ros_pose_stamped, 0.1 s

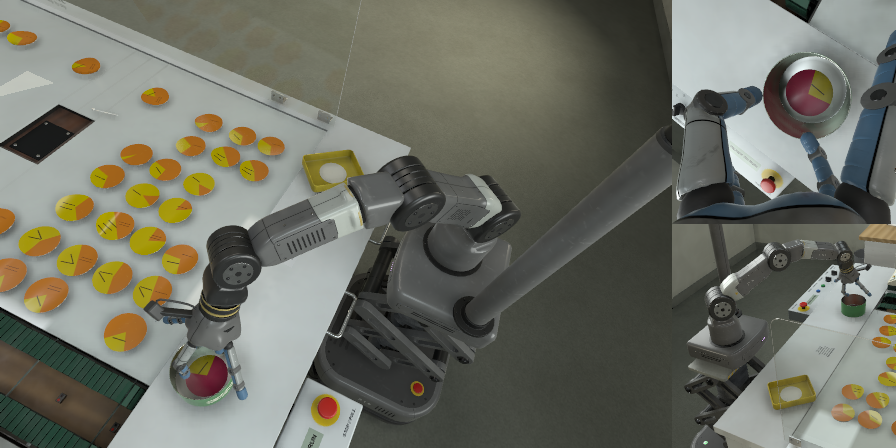R 373 473 117, 4 41 -91, -28 -87 -40, 55, tips 0 -35 123, 95 0 110, 0 34 123, -90 0 114. Camera 201 601 803, 10 -58 -81, -91 -39 17
pose: {position: {x: 0.3733, y: 0.4731, z: 0.1169}, orientation: {x: -0.967, y: 0.143, z: 0.008, w: 0.209}}
gripper: {position: 0.0550}
thumb: {thumb_x: 0.0000, thumb_y: -0.0348, thumb_z: 0.1231}
index: {index_x: 0.0951, index_y: 0.0000, index_z: 0.1096}
middle: {middle_x: 0.0000, middle_y: 0.0336, middle_z: 0.1233}
ring: {ring_x: -0.0899, ring_y: 0.0000, ring_z: 0.1139}

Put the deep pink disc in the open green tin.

pose: {position: {x: 0.3665, y: 0.4695, z: 0.1291}, orientation: {x: -0.951, y: 0.138, z: 0.041, w: 0.274}}
gripper: {position: 0.0600}
thumb: {thumb_x: 0.0000, thumb_y: -0.0367, thumb_z: 0.1230}
index: {index_x: 0.0965, index_y: 0.0000, index_z: 0.1083}
middle: {middle_x: 0.0000, middle_y: 0.0369, middle_z: 0.1231}
ring: {ring_x: -0.0939, ring_y: 0.0000, ring_z: 0.1109}
